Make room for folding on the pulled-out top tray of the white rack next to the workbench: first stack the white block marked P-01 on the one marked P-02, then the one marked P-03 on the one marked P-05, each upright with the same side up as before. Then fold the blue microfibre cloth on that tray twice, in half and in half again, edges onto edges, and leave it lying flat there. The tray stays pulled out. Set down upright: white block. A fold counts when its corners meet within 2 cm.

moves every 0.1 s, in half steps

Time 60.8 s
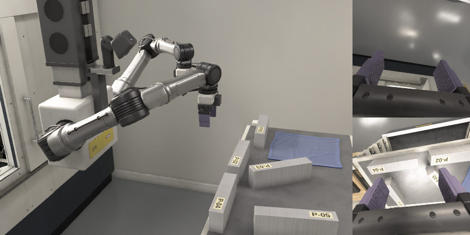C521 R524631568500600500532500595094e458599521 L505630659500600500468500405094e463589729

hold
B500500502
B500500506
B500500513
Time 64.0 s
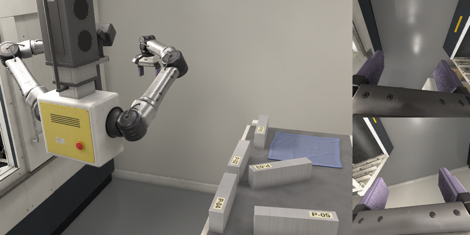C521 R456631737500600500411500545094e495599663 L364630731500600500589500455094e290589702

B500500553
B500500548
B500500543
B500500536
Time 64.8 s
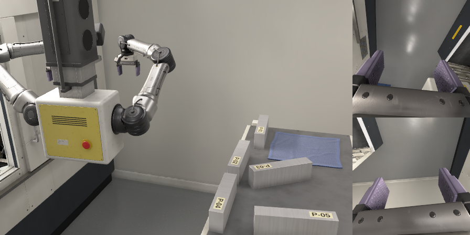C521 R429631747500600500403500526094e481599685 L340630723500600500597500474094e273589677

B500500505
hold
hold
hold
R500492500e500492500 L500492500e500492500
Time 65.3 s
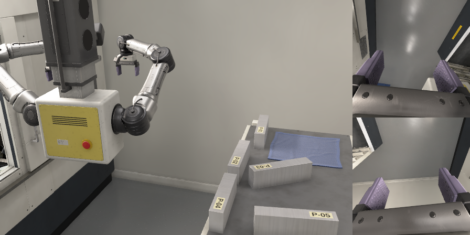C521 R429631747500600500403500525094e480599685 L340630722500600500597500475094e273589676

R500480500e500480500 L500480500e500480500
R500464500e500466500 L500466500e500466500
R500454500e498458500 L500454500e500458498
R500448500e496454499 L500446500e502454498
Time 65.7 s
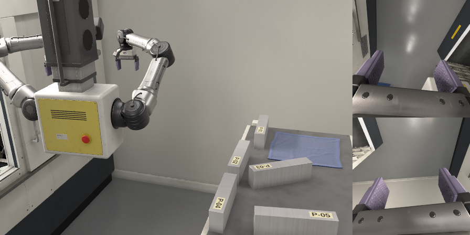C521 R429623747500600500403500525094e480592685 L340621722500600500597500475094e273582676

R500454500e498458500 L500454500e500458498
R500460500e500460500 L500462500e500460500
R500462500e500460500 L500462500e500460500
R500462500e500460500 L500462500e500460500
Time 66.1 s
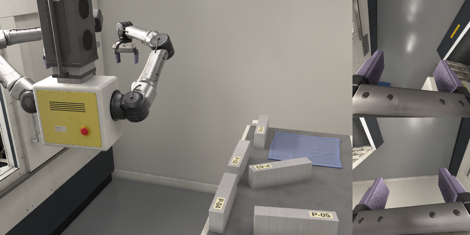C521 R429613747500600500403500525094e480583685 L340612722500600500597500475094e273573676

R500462500e500462500 L500460500e500460500
R500462500e500462502 L500462500e500462500
R500464500e500462500 L500464500e498462500
R500472500e502464502 L500472500e498466502
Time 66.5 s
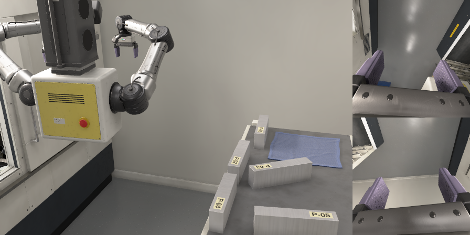C521 R429605747500600500403500525094e480574685 L340604722500600500597500475094e273564676

R500486500e504478502 L500486500e498478504
hold
hold
hold
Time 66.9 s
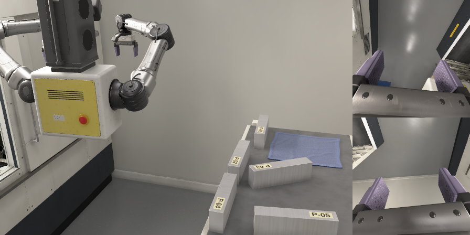C521 R429604747500600500403500525094e481571685 L340603722500600500597500475094e273562676

hold
hold
R502500502500502500500
R511502507501508504500
R528506514501518508500e524518501
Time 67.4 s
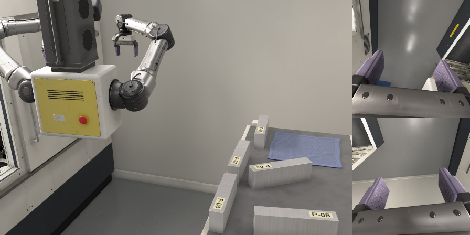C521 R430604748499600500404499528094e481572685 L340603722500600500597500475094e273562676

R548510522502528514500e540532501
R565516530504538519500e553544499
R586524535501550520500e564554492
R608532536499560524500e572562489
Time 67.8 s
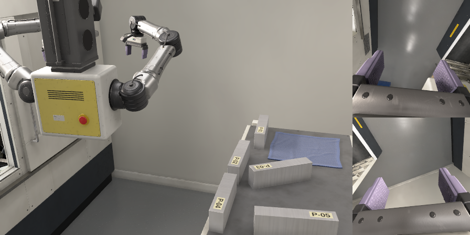C521 R444608754487599504417487554094e492581685 L340603722500600500597500475094e273562676

R631542535499570526500e581572480
R651556531496580528500e584580472
R675570522494588528500e588586459
R693580505492594527500e589588447
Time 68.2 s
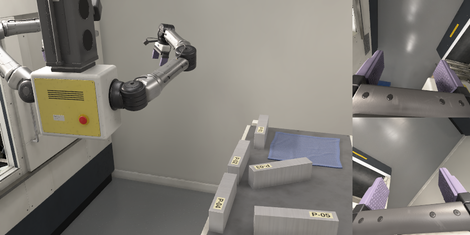C521 R476620762471595514465476591094e510598679 L340603722500600500597500475094e273562676

R710590484489600527500e588590431
R718598463487604525500e581586422
R726602438485604522500e574578411 Le500500500
R725602412484604518500e565570401
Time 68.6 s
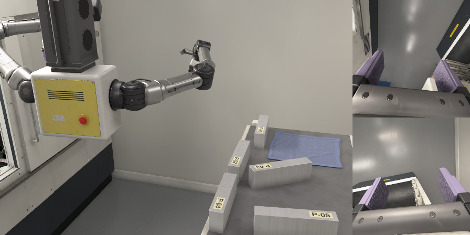C521 R524641755470591528544487589094e528617663 L340603722500600500597500475094e273562676

R718596391484604514500e558556396
R704586373485598510500e547546397
R689570361485592506500e537532400
R668552356487586504500e530518405
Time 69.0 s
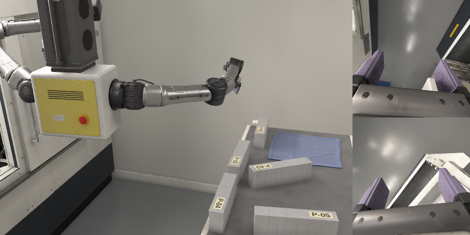C521 R570660728486593534594501535094e539627640 L340603722500600500597500475094e273562676

R645538359490576501500e523512414
R620526368492566499500e518506424
R595514387494554497500e510502435
R572506408495542495500
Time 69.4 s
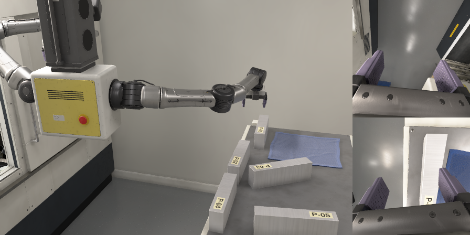C521 R598666700503595531599502484094e544629623 L340603722500600500597500475094e273562676

R549504434496530498500
R529502459498518498500
R512500483
hold
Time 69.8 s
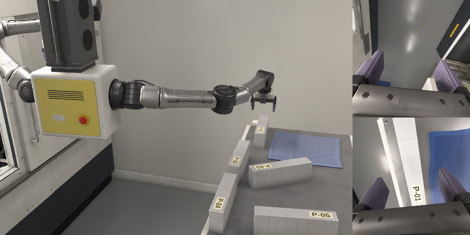C521 R606666690509595529595500469094e545628618 L340603722500600500597500475094e273562676

R498500502498500500500
hold
R500502502500500500478
R500522500
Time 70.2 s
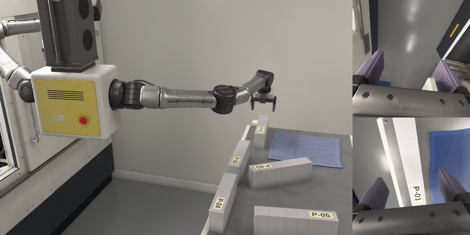C521 R606667690509596528595500469094e545628618 L340603722500600500597500475094e273562676

R500548500
R498574502
R499588504
R500590500
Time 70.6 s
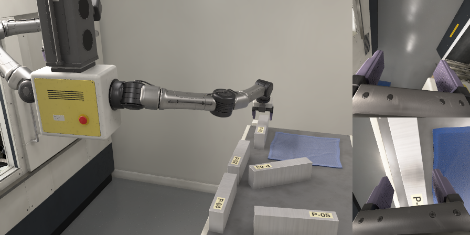C521 R606681690509596528595500469072e544633620 L340603722500600500597500475094e273562676

R500582500
R500566500
R500550500
R500528500
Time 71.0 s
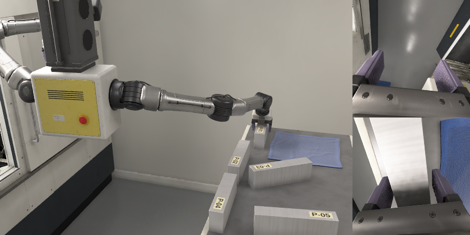C521 R606696690509596528595500469072e542639623 L340603722500600500597500475094e273562676

R500510500
hold
R500500500500500500460
R500500500500500500460
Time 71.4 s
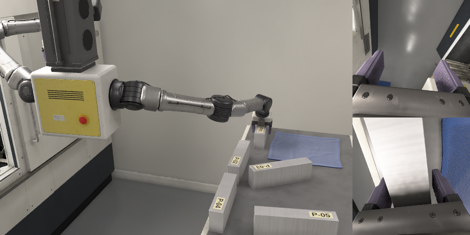C521 R606698690509596528595500469072e542639623 L340603722500600500597500475094e273562676

R500498500500500500460
R500498500500500500460
R500500500500500500460
R500500500500500500460
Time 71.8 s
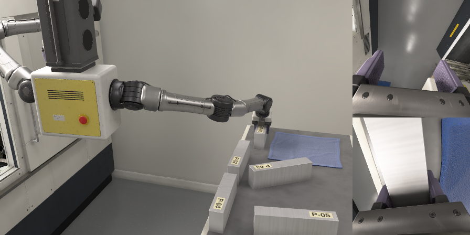C521 R606698690509596528595500469050e542639623 L340603722500600500597500475094e273562676

R500500502500500500490
R500500502500500500490
R500500502500500500490
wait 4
R496498503495500489500
R491494505491500477500
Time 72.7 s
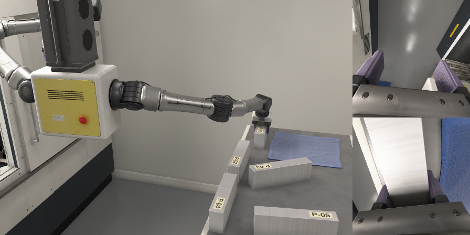C521 R605697690512596527595497469050e542639622 L340603722500600500597500475094e273562676

R487492504488500468500
R485490504488500466500
R484482502488500468500
R482470496489500472500
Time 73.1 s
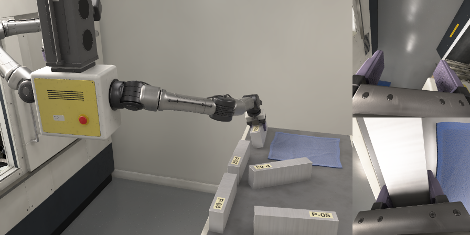C521 R602696691535592519591471470050e544636615 L340603722500600500597500475094e273562676

R480448481494500483500
R484420468
R493398463
R488380464
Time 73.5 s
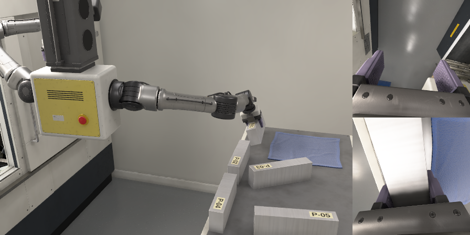C521 R597687685541590516589465471050e545629605 L339603722500600500597500475094e273562676

R482388463
R483400460
R481420447502502496500
R474432436
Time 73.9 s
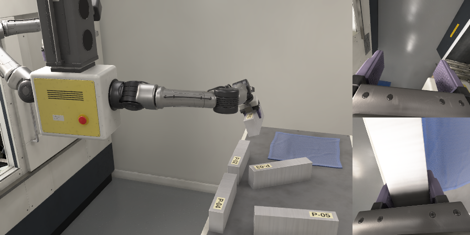C521 R591672675541590516589465471050e544618592 L339603722500600500597500475094e273562676

R465448427
R462460421501502496500
R460470416
R460472416501502496500
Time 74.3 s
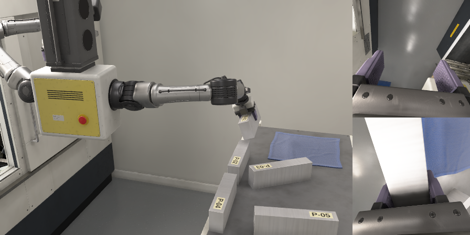C521 R582669658541590516588465470050e539604576 L339603722500600500597500475094e273562676

R460472416
R460472416500502498500
R460472416
R460472416501504496500
